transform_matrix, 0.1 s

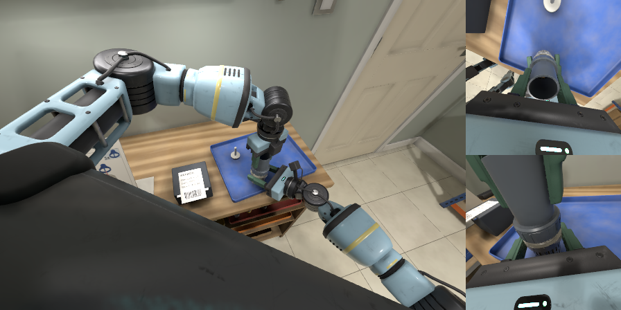R 495 87 48, 27 93 -25, 96 -27 0, 60. L 492 76 126, -1 2 -100, 83 -55 -1, 48. Base. Head 23 52. Camera 139 29 584, 57 24 -78, 39 -92 0
right matrix: 0.071 0.962 0.265 0.495 0.236 -0.274 0.932 0.087 0.969 -0.003 -0.247 0.048; gripper: 0.060
left matrix: 0.553 0.833 -0.005 0.492 0.833 -0.553 0.019 0.076 0.013 -0.015 -1.000 0.126; gripper: 0.048
base: 0.000 0.000 0.000
head: 0.400 0.900

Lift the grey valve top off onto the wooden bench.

right matrix: 0.069 0.962 0.264 0.495 0.236 -0.273 0.933 0.087 0.969 -0.002 -0.246 0.048; gripper: 0.050
left matrix: 0.556 0.831 -0.005 0.492 0.831 -0.556 0.019 0.076 0.013 -0.015 -1.000 0.129; gripper: 0.038
head: 0.399 0.898
